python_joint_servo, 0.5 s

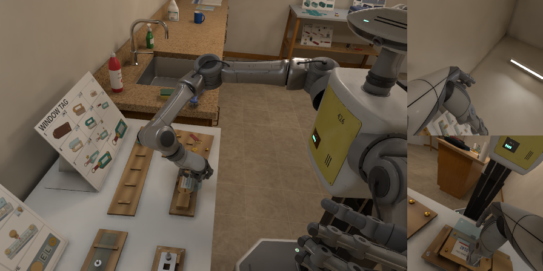R joints 81 31 -94 75 -59 92 63, 498 -68 51, -1 -18 -98, -99 11 -1, 27, tips 15 21 122, 16 81 124, 7 48 70, -11 46 62. L joints 0 40 79 140 -97 69 -106, 341 428 491, 80 -60 4, -55 -75 -37, 104, tips 9 10 133, 25 -112 135, 7 -113 135, -11 -113 131. Torso joints 738. Base. Camera 508 642 765, -3 -80 -59, -100 -1 6
right.servo_j([1.408, 0.548, -1.638, 1.301, -1.038, 1.607, 1.102])
right.gripper.move(0.027)
right.move_thumb(0.015, 0.021, 0.122)
right.move_index(0.016, 0.081, 0.124)
right.move_middle(0.007, 0.048, 0.070)
right.move_ring(-0.011, 0.046, 0.062)
left.servo_j([0.008, 0.699, 1.384, 2.447, -1.693, 1.204, -1.847])
left.gripper.move(0.104)
left.move_thumb(0.009, 0.010, 0.133)
left.move_index(0.025, -0.112, 0.135)
left.move_middle(0.007, -0.113, 0.135)
left.move_ring(-0.011, -0.113, 0.131)
torso.move(0.738)
base.move(0.000, 0.000, 0.000)

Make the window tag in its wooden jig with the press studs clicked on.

right.servo_j([1.402, 0.546, -1.624, 1.222, -1.038, 1.624, 1.000])
right.gripper.move(0.013)
right.move_thumb(0.016, 0.026, 0.121)
right.move_index(0.017, 0.076, 0.122)
